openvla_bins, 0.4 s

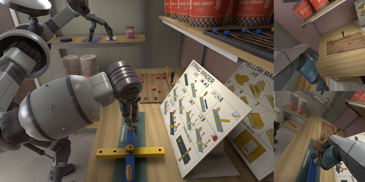R -27 113 645, 2 88 47, 20 -47 86, 5, tips 22 46 153, 34 72 154, 9 70 154. L -243 -354 1111, 2 88 47, -91 21 -35, 119, tips 21 14 152, 30 -130 154, 6 -130 154. Camera 1406, -2 -88 -47

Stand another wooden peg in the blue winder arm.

128 134 131 128 128 128 0 128 128 128 128 128 128 128 128 128 128 128 128 128 128 128 255 128 128 128 128 128 128 128 128 128
